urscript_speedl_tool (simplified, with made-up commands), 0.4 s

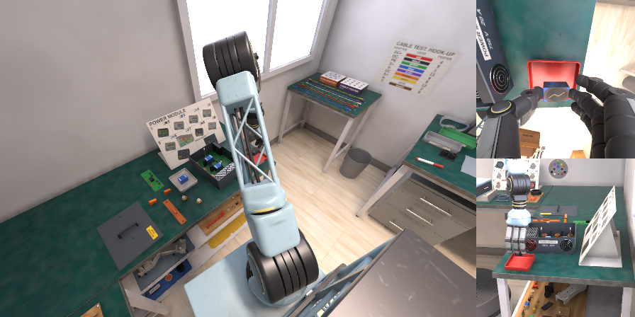R 100 770 810, 10 99 4, 75 -10 65, 45, tips 0 -35 177, 30 44 178, 0 34 180, -30 44 178. Camera 862, 0 73 69, 100 0 0

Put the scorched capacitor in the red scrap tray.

speedl(in_tool([0.000, -0.001, 0.016, 0.00, 0.00, 0.00]), a=5)
rq_move(203)
set_thumb([0.000, 0.000, 0.000])
set_index([0.000, 0.000, 0.000])
set_middle([0.000, 0.000, 0.000])
set_ring([0.000, 0.000, 0.000])
